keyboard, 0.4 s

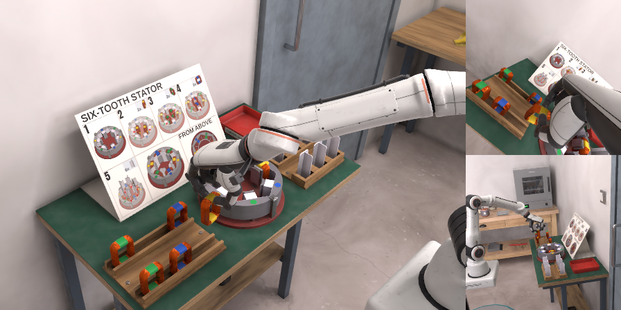R -16 811 872, -4 100 3, -80 -5 60, 5, tips 24 47 154, 25 83 156, 9 63 90, -14 58 81, -31 59 73. Base. Camera 961, 3 61 79, 100 -4 0

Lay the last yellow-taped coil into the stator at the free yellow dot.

> d11 r3 w29 q14 x5 ring 0 1 -1
